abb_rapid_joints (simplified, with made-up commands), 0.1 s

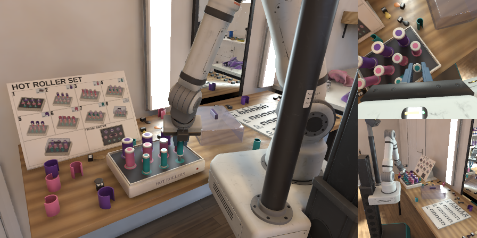R joints -73 17 144 -65 33 145, 258 273 118, 49 -10 -87, -20 -98 0, 21. Torso joints 489. Base. Camera -446 467 533, 88 -23 -41, -24 -97 3
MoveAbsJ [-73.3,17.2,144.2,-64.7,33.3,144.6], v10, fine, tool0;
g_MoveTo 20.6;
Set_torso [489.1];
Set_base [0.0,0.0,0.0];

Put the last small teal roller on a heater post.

MoveAbsJ [-73.3,20.5,144.4,-69.8,31.9,150.5], v300, fine, tool0;
g_MoveTo 10.7;
